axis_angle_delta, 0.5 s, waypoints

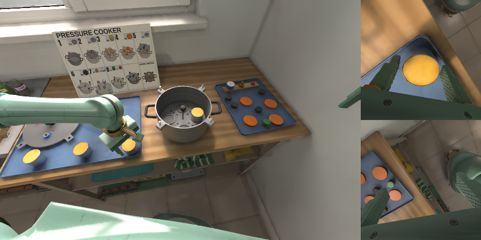R 419 -400 1029, 0 1 -100, -100 -1 0, 110. L 366 236 822, 2 -1 -100, -85 52 -2, 66. Base. Head 8 54. Camera 158 10 1315, 58 8 -81, 14 -99 0

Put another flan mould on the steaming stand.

left position: 0.0 0.0 1.6; gripper: 4.3
base: 0.0 0.0 0.0
head: -0.3 -0.1
